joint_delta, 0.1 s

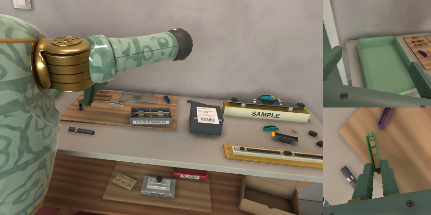R joints 106 61 -109 129 -117 68 -1, 422 -189 87, 12 30 -95, 78 -62 -10, 15. L joints 13 48 53 143 -119 108 -36, 387 337 334, 77 -48 -41, -55 -83 -6, 110. Torso joints 250. Base. Camera -412 -395 522, 87 -9 -49, -8 -100 4

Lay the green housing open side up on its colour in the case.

R497542518502513544623497 B500500500
